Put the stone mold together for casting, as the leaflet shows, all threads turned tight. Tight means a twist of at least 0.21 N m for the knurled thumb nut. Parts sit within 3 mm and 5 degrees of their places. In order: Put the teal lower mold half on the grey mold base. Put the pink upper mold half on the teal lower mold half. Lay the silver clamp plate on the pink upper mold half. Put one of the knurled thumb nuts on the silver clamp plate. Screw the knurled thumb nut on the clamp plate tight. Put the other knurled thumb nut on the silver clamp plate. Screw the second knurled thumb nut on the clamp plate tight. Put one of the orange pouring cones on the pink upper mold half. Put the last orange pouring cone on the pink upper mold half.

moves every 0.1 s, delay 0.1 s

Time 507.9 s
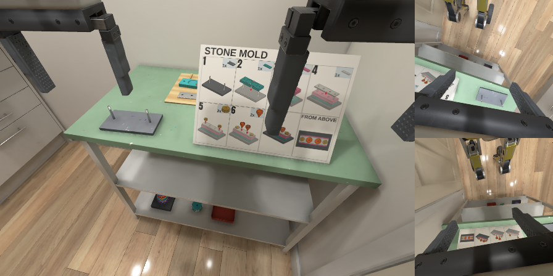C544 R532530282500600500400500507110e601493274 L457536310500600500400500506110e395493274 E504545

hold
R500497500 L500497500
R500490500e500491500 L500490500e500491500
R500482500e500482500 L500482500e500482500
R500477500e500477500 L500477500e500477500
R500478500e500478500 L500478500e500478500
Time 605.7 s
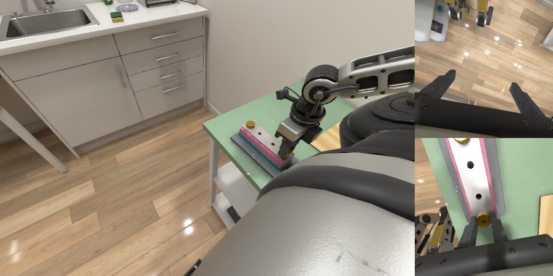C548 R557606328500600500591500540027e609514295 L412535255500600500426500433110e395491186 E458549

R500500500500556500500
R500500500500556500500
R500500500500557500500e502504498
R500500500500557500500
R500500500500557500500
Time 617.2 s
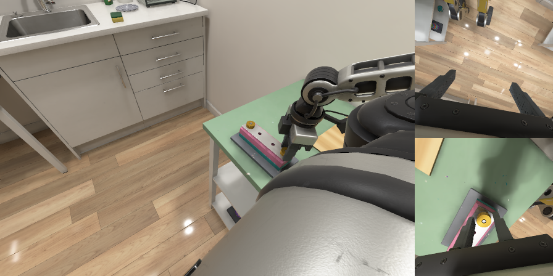C548 R557607328500600500490500400037e610519293 L412535255500600500426500433110e395491186 E458549

R500500500500445500500
R500500500500441500500
R500500500500440500500e499498501
R500500500500440500500
R500500500500440500500
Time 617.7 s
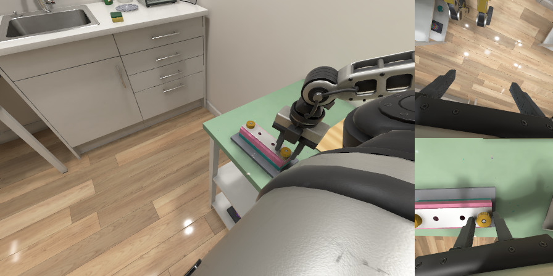C548 R557607328500600500580500440037e610517294 L412535255500600500426500433110e395491186 E458549

R500500500500440500500
R500500500500440500500e499497501
R500500501500440500500
R500500500500440500500
R500500500500440500500
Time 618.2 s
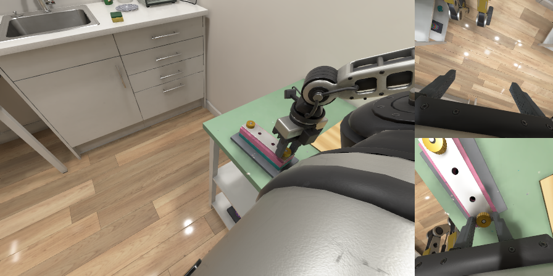C548 R557607329500600500590500544037e609515295 L412535255500600500426500433110e395491186 E458549

R500500500500440500500e499499501
R500500500500440500500
R500500500500440500500
R500500500500440500500
R500500500500440500500e499498501
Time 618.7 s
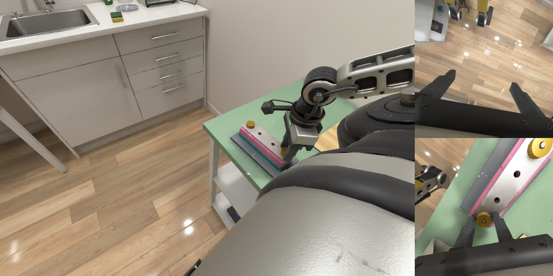C548 R557607328500600500501500600037e608513296 L412535255500600500426500433110e395491186 E458549

R500500500500440500500
R500500500500442500500
R500500500499448500500
R500500500500461500464e500499500
R500500500500492500500
